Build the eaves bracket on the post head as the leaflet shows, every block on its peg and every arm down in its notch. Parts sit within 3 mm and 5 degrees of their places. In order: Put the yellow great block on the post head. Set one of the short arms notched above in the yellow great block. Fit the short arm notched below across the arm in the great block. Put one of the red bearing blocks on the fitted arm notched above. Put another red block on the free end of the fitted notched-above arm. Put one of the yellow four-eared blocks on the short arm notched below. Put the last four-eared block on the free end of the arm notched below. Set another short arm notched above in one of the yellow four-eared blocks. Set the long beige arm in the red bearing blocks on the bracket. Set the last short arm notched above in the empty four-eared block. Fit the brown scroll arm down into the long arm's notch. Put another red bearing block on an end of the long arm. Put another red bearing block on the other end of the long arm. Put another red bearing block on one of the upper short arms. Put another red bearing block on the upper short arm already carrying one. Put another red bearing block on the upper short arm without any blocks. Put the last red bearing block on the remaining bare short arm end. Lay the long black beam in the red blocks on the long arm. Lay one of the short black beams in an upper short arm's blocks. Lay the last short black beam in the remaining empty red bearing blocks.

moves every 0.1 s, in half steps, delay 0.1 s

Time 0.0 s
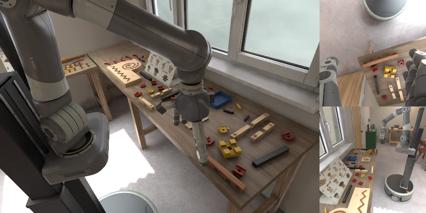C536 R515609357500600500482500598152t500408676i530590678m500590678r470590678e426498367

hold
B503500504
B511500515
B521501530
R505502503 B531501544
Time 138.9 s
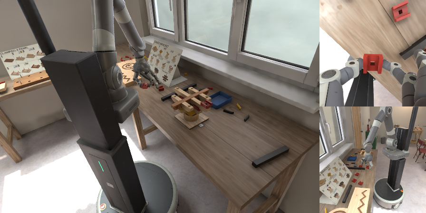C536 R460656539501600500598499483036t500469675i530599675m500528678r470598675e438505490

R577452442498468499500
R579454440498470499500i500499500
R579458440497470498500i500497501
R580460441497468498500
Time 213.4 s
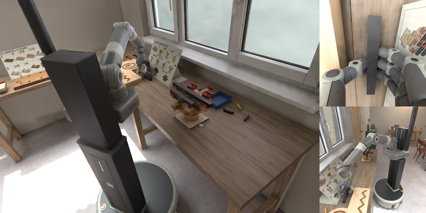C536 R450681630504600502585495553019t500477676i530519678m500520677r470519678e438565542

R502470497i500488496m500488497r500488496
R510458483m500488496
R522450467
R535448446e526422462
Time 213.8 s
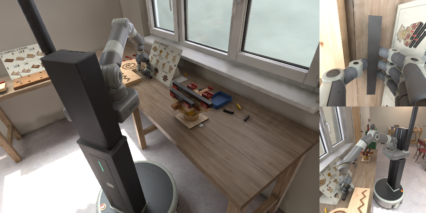C536 R451673628504600503585495553018t500478675i530519678m500519678r470519678e439560540

R545448429
R552450419
R552452415
R554456416
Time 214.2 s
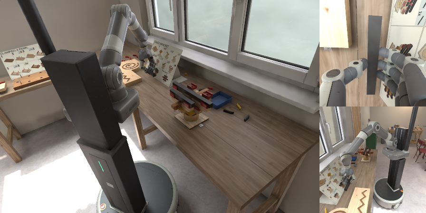C536 R461662612504600503585495553018t500478675i530519678m500519678r470519678e444541530

R554460416
R555462414
R555462414
R555462414498500499500
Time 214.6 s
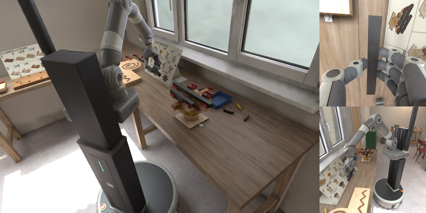C536 R473654593504600503585495553018t500478675i530519678m500519678r470519678e449526517

R555464414
R555466414
R555468414
R556468412
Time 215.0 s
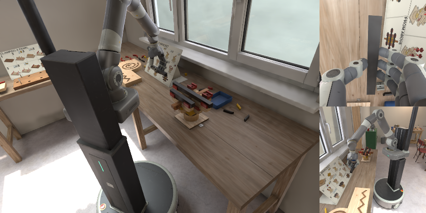C536 R485646574505600503585494553018t500478675i530519678m500519678r470519678e452516503

R556468412
R556470412
R556470412
R556472412
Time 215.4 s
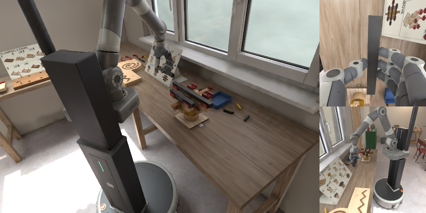C536 R497639555505600503585494553018t500478675i530519678m500519678r470519678e453508489

R556472412
R557474410
R557476410
R555476409
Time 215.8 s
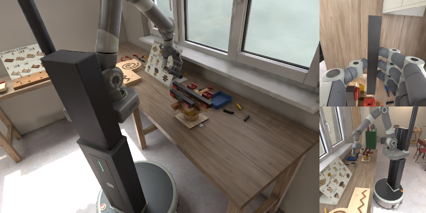C536 R510633535505600503585494553018t500478675i530519678m500519678r470519678e453503477

R554478411
R557480410
R557482410
R558484409
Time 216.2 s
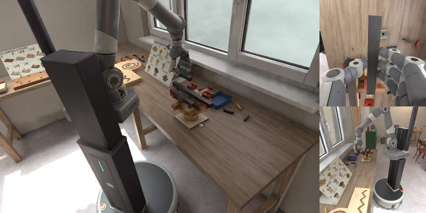C536 R522629515504600503585495553018t500478675i530519678m500519678r470519678e453501469

R557486410501500498500
R558490409
R557498410
R554510416
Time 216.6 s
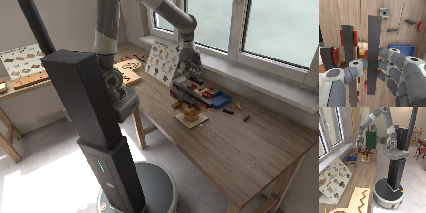C536 R534626495505600504585494553018t500478675i530519678m500519678r470519678e455501463

R547520426
R530528450
R515528476
R505518491
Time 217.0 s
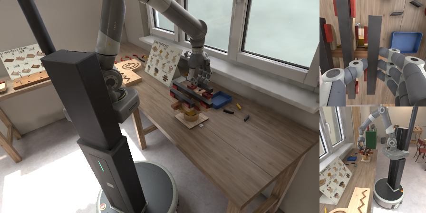C536 R543631481505600504585494553018t500478675i530519678m500519678r470519678e461503462

hold
hold
hold
hold
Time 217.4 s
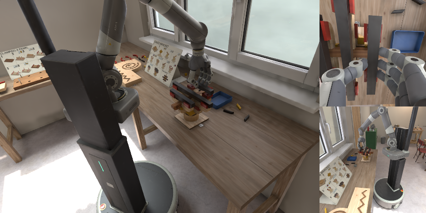C536 R543632481505600504585494553018t500478675i530519678m500519678r470519678e463503462

hold
R499506502498500499500
R499512502
R497514501
R498512499
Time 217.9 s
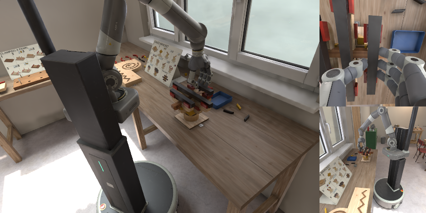C536 R543634481506600503585494553018t500478675i530519678m500519678r470519678e463503463

R500512500
R500514500
R500514500
R500510500
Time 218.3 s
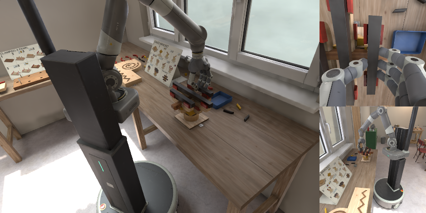C536 R543637481505600503585494553018t500478675i530519678m500519678r470519678e465504464

R500506500
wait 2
R500500500t500511496i500494498m500494498r500494498
Rt500499500i500499500m500499500r500499500
Rt500498500i500501500m500501500r500501500
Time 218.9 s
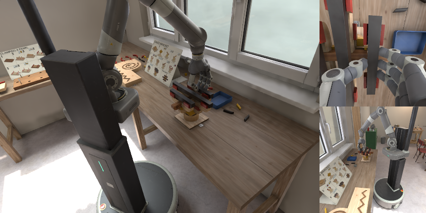C536 R543638481505600503585494553019t500478675i530520678m500520678r470520678e466505464

R500498500t500498500i500503500m500503500r500503500
R500496500t500497500i500504500m500504500r500504500
R500492500t500492500i500509500m500509500r500509500
R500482500t500488500i500512500m500512500r500512500
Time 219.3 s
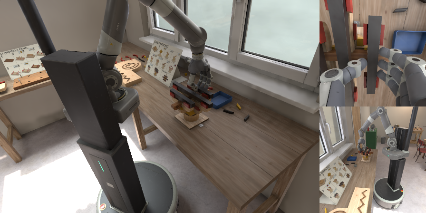C536 R543638481505600503585494553026t500474676i530523678m500523678r470523678e466504464

R500470500t500490500
R500448500t500494500
R500428500
R500412500i500501500m500501500
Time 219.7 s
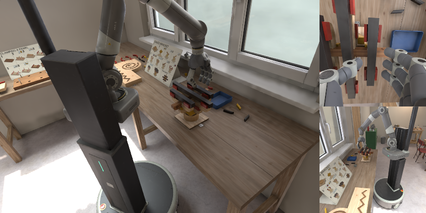C536 R543629481506600503585494553047t500464676i530534678m500534678r470534678e462503462

R500404500
R500412500
R500428500
R502460501
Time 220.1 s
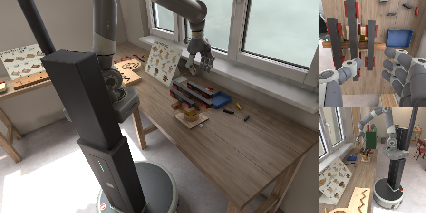C536 R543609481506600503585493553048t500463676i530534678m500534678r470534678e452499458

R502488501
hold
hold
hold
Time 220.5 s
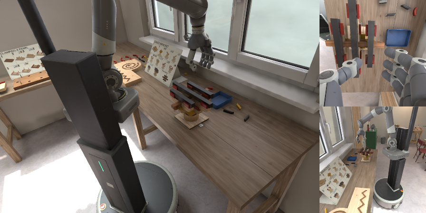C536 R543606481506600503585494553048t500463676i530534678m500534678r470534678e451499457

hold
hold
R498500499
hold
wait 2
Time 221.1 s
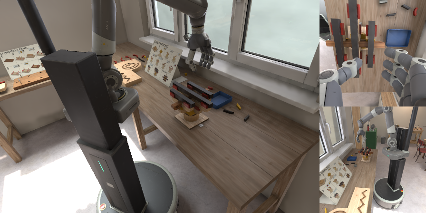C536 R543606481506600503585494553048t500463676i530534678m500534678r470534678e451499457

hold
hold
hold
hold
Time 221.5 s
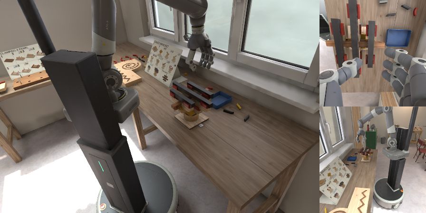C536 R543606481506600503585494553048t500463676i530534678m500534678r470534678e451499457

hold
hold
hold
hold
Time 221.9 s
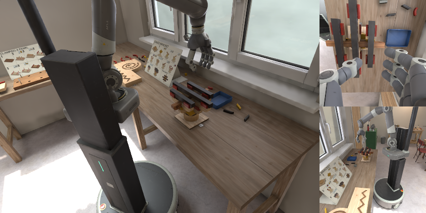C536 R543606481506600503585494553048t500463676i530534678m500534678r470534678e451499457

done
